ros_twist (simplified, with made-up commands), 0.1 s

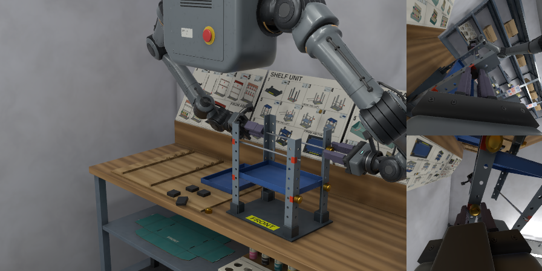R 263 -198 247, -4 100 0, -91 -4 -40, 31. L 254 82 247, 3 -100 0, -69 -2 72, 18. Base. Camera -996 -1154 754, 60 75 -28, 78 -63 -1

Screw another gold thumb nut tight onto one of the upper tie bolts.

right_twist: {linear: {x: 0.000, y: 0.000, z: 0.000}, angular: {x: 0.09, y: -1.96, z: 0.00}}
right_gripper: {position: 0.039}
left_twist: {linear: {x: 0.000, y: 0.000, z: 0.000}, angular: {x: -0.09, y: 1.99, z: 0.00}}
left_gripper: {position: 0.000}
cmd_vel: {linear: {x: 0.000, y: 0.000}, angular: {z: 0.00}}
